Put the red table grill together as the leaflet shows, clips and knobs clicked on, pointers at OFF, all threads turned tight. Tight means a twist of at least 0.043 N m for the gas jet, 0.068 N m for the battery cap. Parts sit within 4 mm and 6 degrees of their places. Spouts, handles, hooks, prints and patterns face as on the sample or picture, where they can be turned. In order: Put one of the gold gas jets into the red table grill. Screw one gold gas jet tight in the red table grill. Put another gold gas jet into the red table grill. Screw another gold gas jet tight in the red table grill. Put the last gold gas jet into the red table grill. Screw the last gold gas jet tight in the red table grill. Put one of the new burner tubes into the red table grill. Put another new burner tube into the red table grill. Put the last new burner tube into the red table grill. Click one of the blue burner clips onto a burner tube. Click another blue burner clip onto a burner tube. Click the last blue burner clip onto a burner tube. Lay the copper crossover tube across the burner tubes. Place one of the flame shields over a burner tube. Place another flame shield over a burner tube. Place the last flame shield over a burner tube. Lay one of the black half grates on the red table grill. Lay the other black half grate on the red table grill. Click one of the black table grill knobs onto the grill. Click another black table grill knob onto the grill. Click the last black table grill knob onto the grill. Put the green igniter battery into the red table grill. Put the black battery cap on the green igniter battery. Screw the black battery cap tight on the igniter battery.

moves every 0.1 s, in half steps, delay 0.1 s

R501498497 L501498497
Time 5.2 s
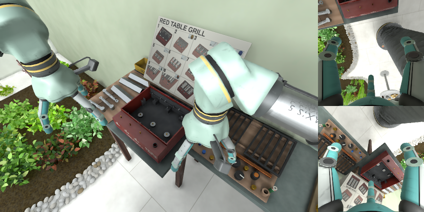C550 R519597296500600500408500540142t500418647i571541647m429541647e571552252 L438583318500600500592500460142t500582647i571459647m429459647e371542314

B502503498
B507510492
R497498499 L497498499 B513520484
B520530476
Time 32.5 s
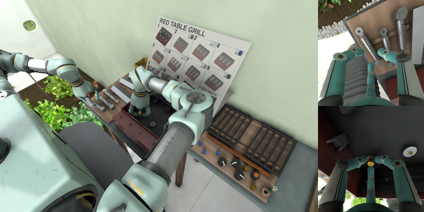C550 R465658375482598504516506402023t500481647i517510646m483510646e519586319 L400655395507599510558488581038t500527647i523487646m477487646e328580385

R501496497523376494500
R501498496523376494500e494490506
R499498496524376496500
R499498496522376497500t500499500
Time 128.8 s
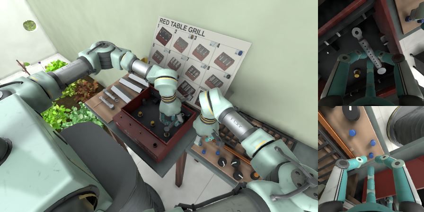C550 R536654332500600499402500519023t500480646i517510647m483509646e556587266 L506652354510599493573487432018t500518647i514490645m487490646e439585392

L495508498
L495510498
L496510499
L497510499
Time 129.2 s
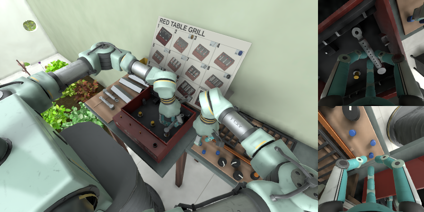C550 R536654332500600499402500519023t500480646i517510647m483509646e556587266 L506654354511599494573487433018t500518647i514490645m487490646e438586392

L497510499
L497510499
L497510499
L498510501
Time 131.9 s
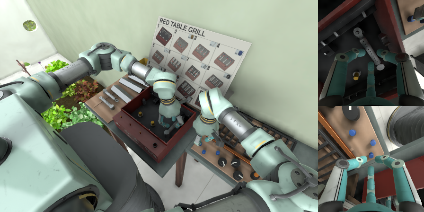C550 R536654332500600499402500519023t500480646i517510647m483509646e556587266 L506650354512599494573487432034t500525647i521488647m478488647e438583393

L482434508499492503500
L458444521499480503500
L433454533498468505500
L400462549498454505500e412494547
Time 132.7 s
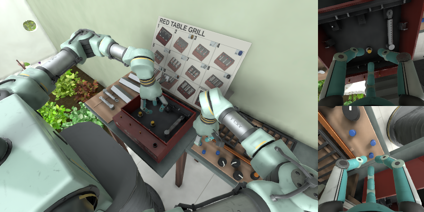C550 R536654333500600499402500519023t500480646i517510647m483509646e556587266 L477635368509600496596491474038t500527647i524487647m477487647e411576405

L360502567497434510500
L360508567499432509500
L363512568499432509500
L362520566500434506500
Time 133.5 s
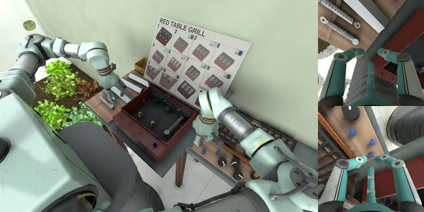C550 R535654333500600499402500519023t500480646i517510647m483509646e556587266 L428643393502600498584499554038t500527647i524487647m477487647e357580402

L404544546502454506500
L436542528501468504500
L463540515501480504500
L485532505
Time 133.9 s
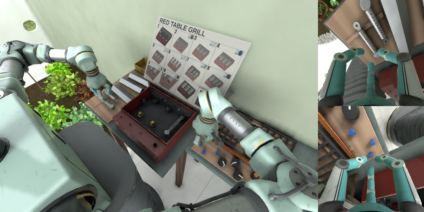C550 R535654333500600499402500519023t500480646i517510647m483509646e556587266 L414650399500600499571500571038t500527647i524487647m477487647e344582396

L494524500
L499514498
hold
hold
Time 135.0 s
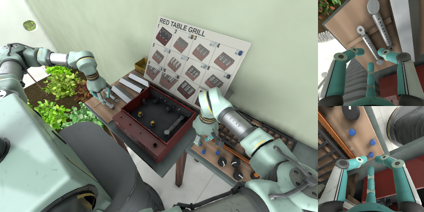C550 R535654333500600499402500519023t500480646i517510647m483509646e556587266 L413655400499600500569501572038t500527647i524487647m477487647e344583396

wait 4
L499502498
L499508496
L499512496
L499512496
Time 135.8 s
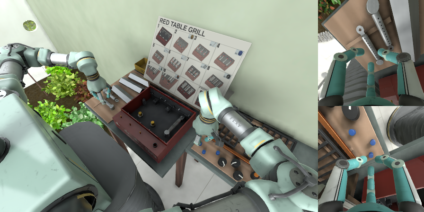C550 R535654333500600499402500519023t500480646i517510647m483509646e556587266 L414656400499600500569501572038t500527647i524487647m477487647e345584396

L499516496500498500500
L499520496
L499524496
L499524496
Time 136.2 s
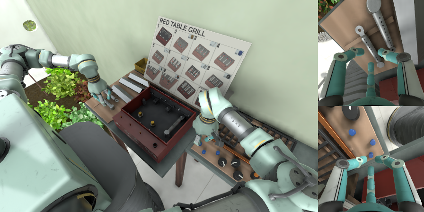C550 R535654333500600499402500519023t500480646i517510647m483509646e556587266 L413659399499600499568501573038t500527647i524487647m477487647e345585396

L499520496
L501516497
L501510497
L501506497
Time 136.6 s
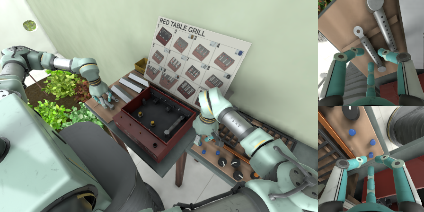C550 R535654333500600499402500519023t500480646i517510647m483509646e556587266 L413663399499600499568501573038t500527647i524487647m477487647e346587396

hold
hold
hold
Lt500491500i492504500m507504500
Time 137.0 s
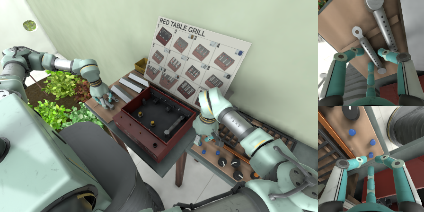C550 R535654333500600499402500519023t500480646i517510647m483509646e556587266 L413664399499600499568501573037t500527647i523487647m477487647e346587396

Lt500498499i497501499m502501499
Lt500495498i492504497m507504497
Lt500495500i495503500m504502500
Lt500497501i497502501m502501501
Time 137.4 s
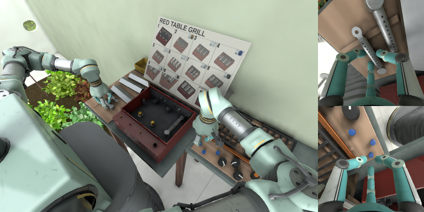C550 R535654333500600499402500519023t500480646i517510647m483509646e556587266 L413664399499600499568501573024t500521646i517490646m483490645e346587396

Lt500503501i502499501m502501501
Lm504503500
Lt500495499i495503498m503502499
L499498498t500490497i490506496m506504496
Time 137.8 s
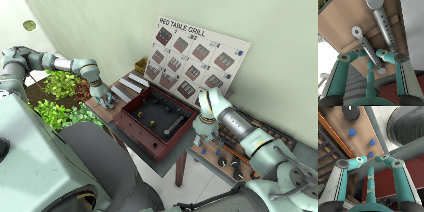C550 R535654333500600499402500519023t500480646i517510647m483509646e556587266 L413664399499600499568501573023t500522647i517490647m485491646e346587396

Lt500489496i489507495m507504495
Lt500492497i492506496m507505496
Lt500492497
hold
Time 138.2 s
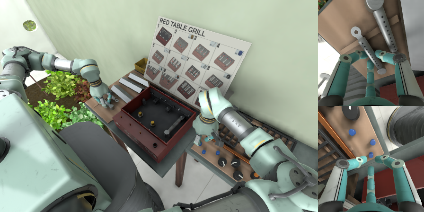C550 R535654333500600499402500519023t500480646i517510647m483509646e556587266 L413664399499600499568501573017t500520646i512491645m488491645e346587396

Lm504505498
hold
hold
L499494498
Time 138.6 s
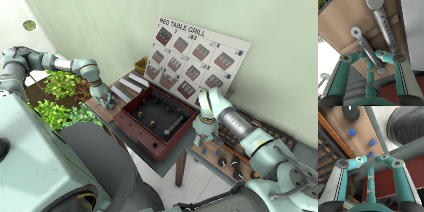C550 R535654333500600499402500519023t500480646i517510647m483509646e556587266 L413664399499600499568501573017t500520647i512491645m487491645e346587396

L499490498
L501484497
L501478496
L501466496t500491496i495506497m504506497
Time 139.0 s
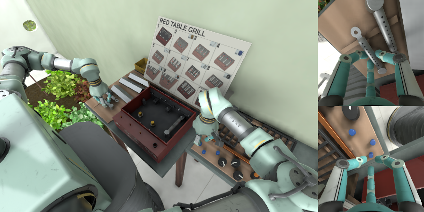C550 R535654333500600499402500519023t500480646i517510647m483509646e556587266 L413662399499600499568501573017t500520647i512491645m487491645e345586396

L501454497
L505438496502504499500
L514428493500508500500
L536422481500522500500
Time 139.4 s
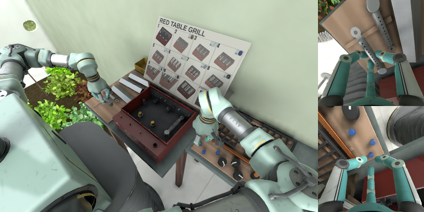C550 R535654333500600499402500519023t500480646i517510647m483509646e556587266 L414653399500600500570500572017t500520646i512491645m487492645e345583396

L562420470499538498500
L591426458499554498500e593474542
L612432449499566498500
L624446443501574497500i496506497
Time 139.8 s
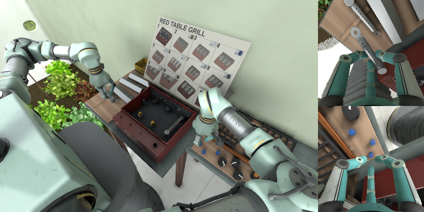C550 R535654333500600499402500519023t500480646i517510647m483509646e556587266 L428640393501600499588500548017t500520646i512491645m487492645e358579403

L628458442501578497500
L627474440501580496500
L627486440501580496500
L627500440501578496500
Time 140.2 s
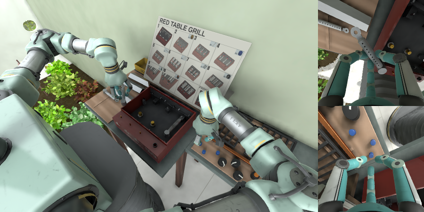C550 R535654333500600499402500519023t500480646i517510647m483509646e556587266 L452635383502600499600498501017t500520646i512491645m487492645e384575408

L628510442501578496500i497506498m503506498
L629520445501578496500
L626526449502576495500
L610532458502566495500
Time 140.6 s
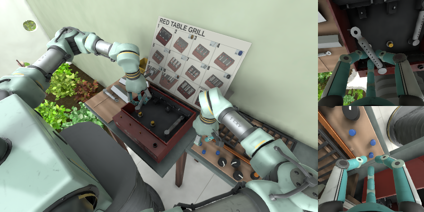C550 R536654333500600499402500519023t500480646i517510647m483509646e556587266 L478639372504600498586496450018t500520646i513491646m487492645e410575405

L590536467502554495500
L561538479501536497500
L534540488501522497500
L513540495
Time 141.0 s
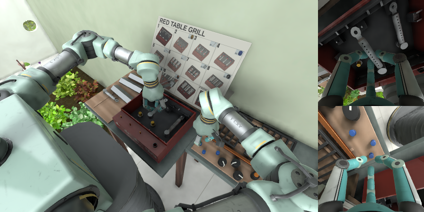C550 R536654332500600499402500519023t500480646i517510647m483509646e556587266 L488645369504600498574496433018t500520646i513491646m487492645e423578401

L502538499
L498532501
L496526499
L497514499
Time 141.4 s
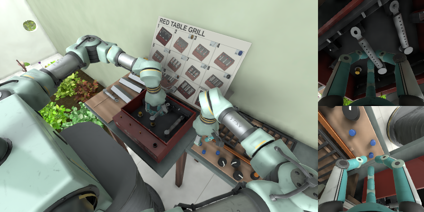C550 R536654333500600499402500519023t500480646i517510647m483509646e556587266 L489652369505600498573495432018t500520646i513491646m487492645e424582401

hold
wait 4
L496496499
hold
L494498502i498507498
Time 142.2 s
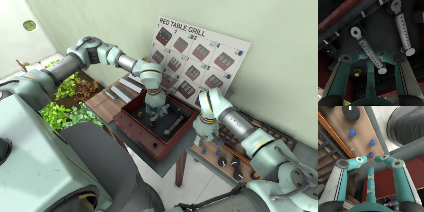C550 R536654333500600499402500519023t500480646i517510647m483509646e556587266 L489653369505600498573495432018t500520646i513491646m487492645e423583401

L496498501
hold
hold
hold
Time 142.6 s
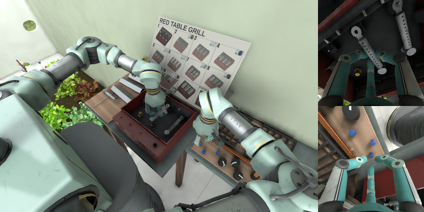C550 R536654333500600499402500519023t500480646i517510647m483509646e556587266 L489653369505600498573495432018t500520647i513492646m487492645e423583401

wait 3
L497500499
L497504499
L497508499
L499510498
L499510498
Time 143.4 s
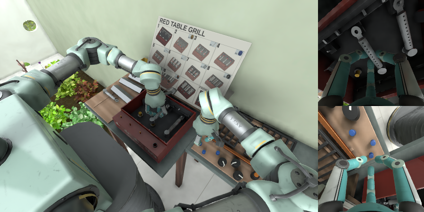C550 R536654333500600499402500519023t500480646i517510647m483509646e556587266 L489655369505600499573495432018t500520647i513492646m487492645e423584401

L497510499
L497510499
L497510499
L497510499
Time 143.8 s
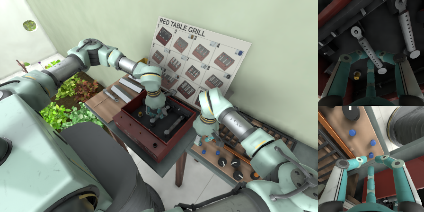C550 R536654333500600499402500519023t500480646i517510647m483509646e556587266 L489657369505600498573495432018t500520647i513492646m487492645e423586400

L497508499
L497506499
hold
L497500499
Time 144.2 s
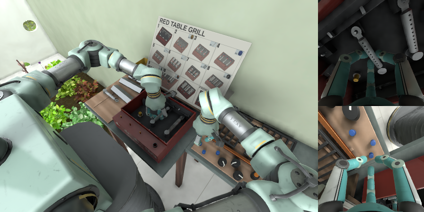C550 R536654333500600499402500519023t500480646i517510647m483509646e556587266 L489659369505600498573495432018t500520647i513492646m487492645e423587400

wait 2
Li497505498m502505498
Lt500496498i499503499m501502499
Lt500501500i501500500m499500500
Lt500502500i502499500m498499500
Lt500502500i503499500m497499500
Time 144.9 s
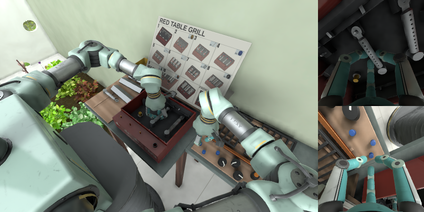C550 R536654333500600499402500519023t500480646i517510647m483509646e556587266 L489659369505600498573495432020t500522647i514491646m486491645e423587400

Lt500503500i504498500m496498500
hold
Lt500501500i504498500
Lm497499501
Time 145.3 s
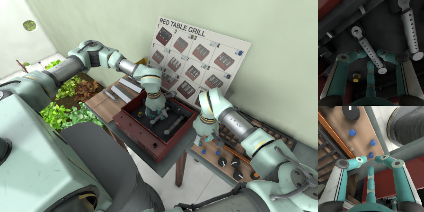C550 R536654333500600499402500519023t500480646i517510647m483509646e556587266 L489659369505600498573495432028t500525647i518489646m483489645e423587400

Li503499501m497499501
Lm497499501
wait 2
L497490499
L497478499
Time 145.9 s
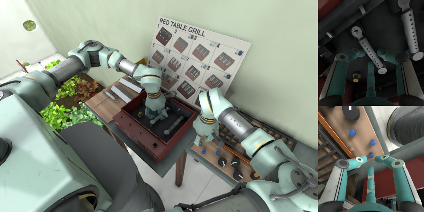C550 R536654333500600499402500519023t500480646i517510647m483509646e556587266 L489659369505600498573495432032t500525647i520488647m480488646e423587400

L497464499
L497456499t500501500i502499500m498499501
L492448501500498500500
L483442506500492500500m498499500
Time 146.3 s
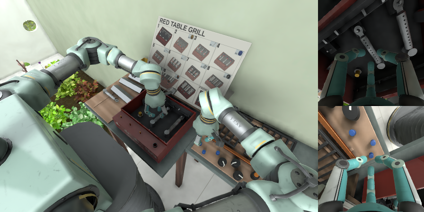C550 R536654333500600499402500519023t500480646i517510647m483509646e556587266 L488652369505600499573495432034t500525647i522487647m479488647e423582401

L459442516500478500500
L434442529500462500500
L406448547500444500500
L386454562502432499500
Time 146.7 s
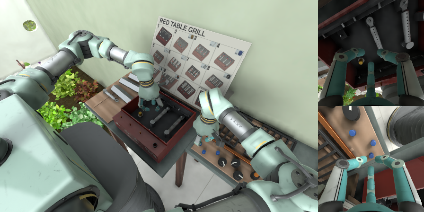C550 R536654332500600499402500519023t500480646i517510647m483509646e556587266 L479642374506600500585495448035t500526647i522487647m478487646e412576405

L374468570501424497500
L372478576501422497500
L373492579499420498500
L375504579499420498500
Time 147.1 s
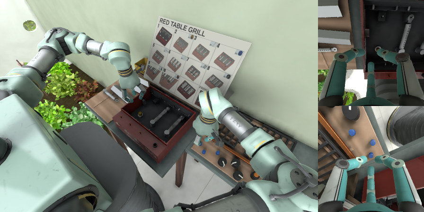C550 R535654333500600499402500519023t500480646i517510647m483509646e556587266 L453638390507600503600493500035t500526647i522487647m478487646e386576408

L375516579499420496500
L375526579501422496500
L375534579500422494500
L378538577500424494500
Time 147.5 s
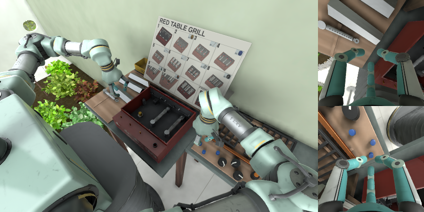C550 R535654333500600499402500519023t500480646i517510647m483509646e556587266 L434642402508600506591491541035t500526647i522487647m478487646e359579403

L394542566501434496500
L412542553501446496500
L442542535501464497500
L467538520501478497500
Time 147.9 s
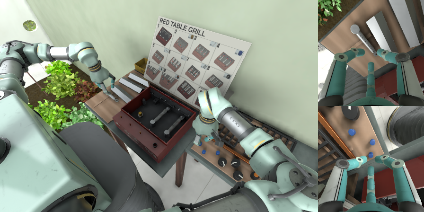C550 R535654333500600499402500519023t500480646i517510647m483509646e556587266 L417650413508599508570488570035t500526647i522487647m478487646e343582396

L486530507500490500500
L494522502
L499512498
hold
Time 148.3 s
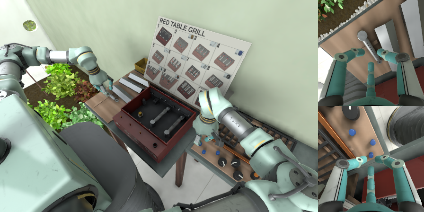C550 R535654333500600499402500519023t500480646i517510647m483509646e556587266 L415655414508599508567489574035t500526647i522487647m478487646e343583395

L501498496
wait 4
L502496495
hold
hold
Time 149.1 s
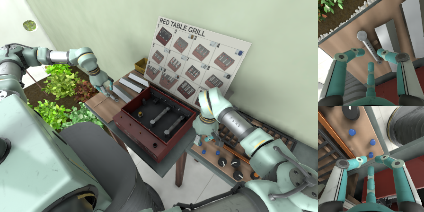C550 R535654333500600499402500519023t500480646i517510647m483509646e556587266 L415655414508599508567488573035t500526647i522487647m478487646e343583395

hold
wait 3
L499502498
L499510498
L499518498
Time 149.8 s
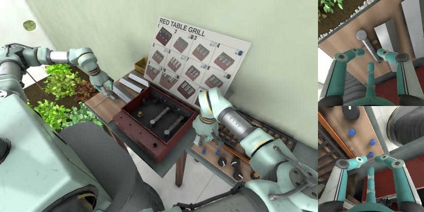C550 R535654333500600499402500519023t500480646i517510647m483509646e556587266 L416656414508599508567488573035t500526647i522487647m478487646e343584395

L499524498
L499526498
L499528498
L499524496
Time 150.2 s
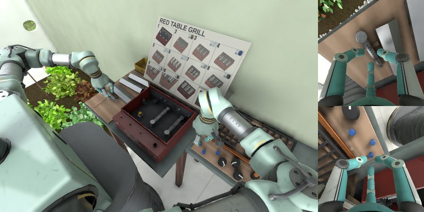C550 R535654333500600499402500519023t500480646i517510647m483509646e556587266 L415661414508599508567488573035t500526647i522487647m478487646e344585395

L501518496
L501512496
L501508497
hold
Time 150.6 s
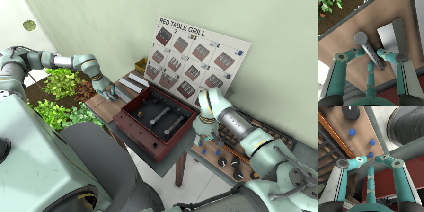C550 R535654333500600499402500519023t500480646i517510647m483509646e556587266 L416664414508599508567488574035t500526647i522487646m478487646e344586396

hold
Lt500495500i497502500m503502500
Lt500494500i491505500m509505500
Lt500494500i501500500
L501500497t500494500i501499500m504502500
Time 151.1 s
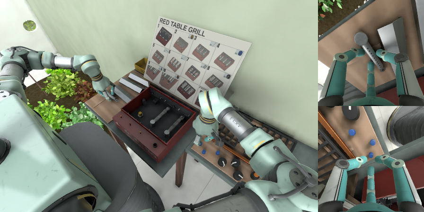C550 R535654333500600499402500519023t500480646i517510647m483509646e556587266 L415664414507599509567489574028t500521647i521488647m482490647e344586396

Lt500498499i496502499m501501499
Lt500495497i491505497m505504497
Lt500493496i487508495m509507495
Li488507496
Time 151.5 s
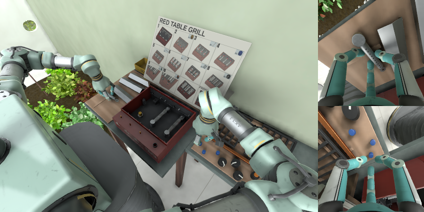C550 R535654333500600499402500519023t500480646i517510647m483509646e556587266 L415664414507599509567489574024t500518646i520488646m485490646e344586396

Lm507506496
Li490506496
hold
hold
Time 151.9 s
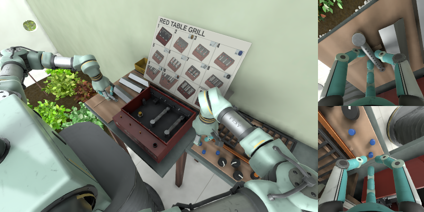C550 R535654333500600499402500519023t500480646i517510647m483509646e556587266 L415664414507599509567489574023t500518646i519489646m486490646e344586396

L505496496
L505492496
L505486496501500497500
L505478496
L505464496
L504448494m505507496
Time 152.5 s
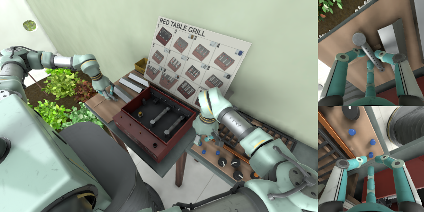C550 R535654333500600499402500519023t500480646i517510647m483509646e556587266 L415662414508599509567488574020t500519646i516490645m486490646e344586396

L504434494500496500500t500495498i498502499m502506498
L512424492500488500500
L533418480498474501500t500493497i498503499m504506497
L558416465498458501500i497504499m505507497
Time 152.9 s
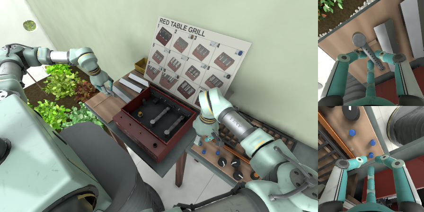C550 R535654333500600499402500519023t500480646i517510647m483509646e556587266 L417651413508599509563488576020t500519646i515490645m485491646e344583396

L587420451500438500500t500492496i497505498m506507496e593482544
L606428440500424500500
L617442435502414499500t500492497m505507497
L620454431502410499500
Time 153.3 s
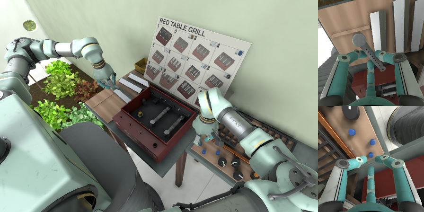C550 R535654333500600499402500519023t500480646i517510647m483509646e556587266 L432638405504599511530488595020t500519646i515490645m486491645e363580404

L620470431503408497500
L621482433505408496500
L618496432505410496500i498504499m505508497
L617508435507414496500
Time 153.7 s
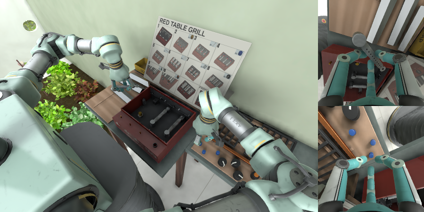C550 R535654333500600499402500519023t500480646i517510647m483509646e556587266 L457633393497599514468486594020t500519646i515490645m486492646e392581408

L603518442507424496500e638516478
Re498508501 L583528451507436496500e609506478
L554534467505456496500e568506483
L529544480503474497500i499505498m504507496e542526486
